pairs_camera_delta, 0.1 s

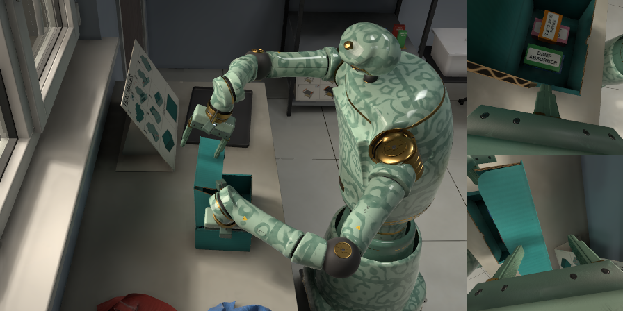R -91 -22 1556, -38 71 60, -92 -32 -21, 88. L -21 206 1538, -3 42 91, 100 6 1, 0. Base. Camera 1941, 4 -77 -63

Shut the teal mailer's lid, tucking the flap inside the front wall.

R: position x=-4 y=+16 z=+12 rotation rx=-0.3 ry=+6.3 rz=-7.7 grip=+1 | L: position x=+0 y=+10 z=+7 rotation rx=-1.0 ry=+0.3 rz=-0.4 | base forward=+0 left=+0 turn_left=+0.0
